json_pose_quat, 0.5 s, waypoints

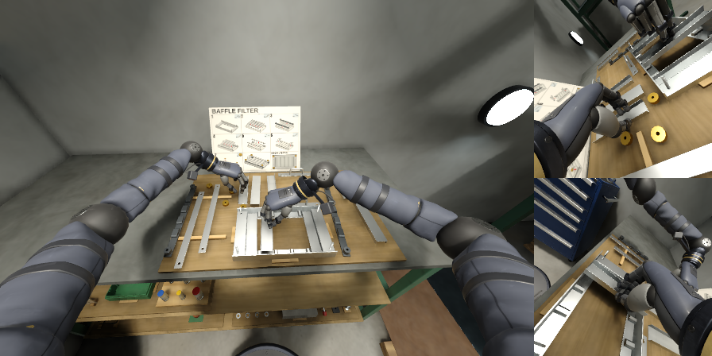R 471 -19 923, -6 20 -98, -7 98 20, 0, tips 17 41 124, 24 52 126, 3 51 125, -10 43 56, -22 42 51. L 642 112 902, 1 -19 -98, -4 98 -19, 12, tips 15 -33 124, 24 -60 126, 6 -60 125, -10 -40 66, -22 -39 60. Base. Camera 135 -1 1400, 76 0 -65, -1 -100 0
{"right": {"position": [0.471, -0.019, 0.923], "rotation": [0.026, 0.039, -0.994, -0.101], "gripper": 0.000, "thumb": [0.017, 0.041, 0.124], "index": [0.024, 0.052, 0.126], "middle": [0.003, 0.051, 0.125], "ring": [-0.010, 0.043, 0.056], "little": [-0.022, 0.042, 0.051]}, "left": {"position": [0.642, 0.112, 0.902], "rotation": [0.001, -0.021, 0.995, -0.096], "gripper": 0.012, "thumb": [0.015, -0.033, 0.124], "index": [0.024, -0.060, 0.126], "middle": [0.006, -0.060, 0.125], "ring": [-0.010, -0.040, 0.066], "little": [-0.022, -0.039, 0.060]}, "base": [0.000, 0.000, 0.000]}

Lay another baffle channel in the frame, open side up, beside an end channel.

{"right": {"position": [0.472, -0.018, 0.923], "rotation": [0.026, 0.057, -0.992, -0.107], "thumb": [0.015, 0.068, 0.111], "index": [0.019, 0.034, 0.117], "middle": [0.005, 0.038, 0.117], "ring": [-0.010, 0.043, 0.055]}, "left": {"thumb": [0.015, -0.034, 0.124], "little": [-0.021, -0.039, 0.060]}}
